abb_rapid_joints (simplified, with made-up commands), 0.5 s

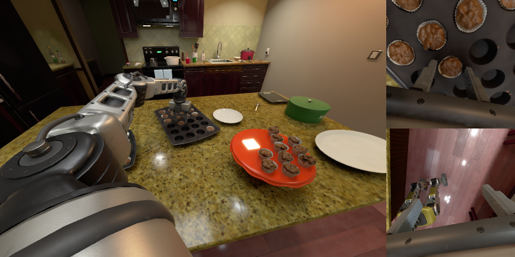R joints 10 136 15 98 140 -104 17, 300 -355 396, 0 0 -100, 0 -100 0, 110. L joints 95 63 -115 44 -73 77 15, 460 598 40, 0 0 -100, 58 -81 0, 50. Torso joints 464. Base. Head 49 35. Camera 97 67 440, 53 62 -58, 76 -65 0
T_ROB_R: MoveAbsJ [9.7,135.8,15.5,98.4,140.5,-103.8,17.4], v10, fine, tool0;
T_ROB_R: g_MoveTo 110.0;
T_ROB_L: MoveAbsJ [94.6,62.5,-115.3,44.1,-73.2,76.9,14.8], v10, fine, tool0;
T_ROB_L: g_MoveTo 49.6;
Set_torso [464.2];
Set_base [0.0,0.0,0.0];
Set_head [49.3,35.5];

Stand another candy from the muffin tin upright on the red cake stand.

T_ROB_L: MoveAbsJ [93.6,62.1,-115.2,43.5,-72.9,76.2,14.6], v20, fine, tool0;
T_ROB_L: g_MoveTo 42.3;
Set_base [-0.3,0.0,0.0];
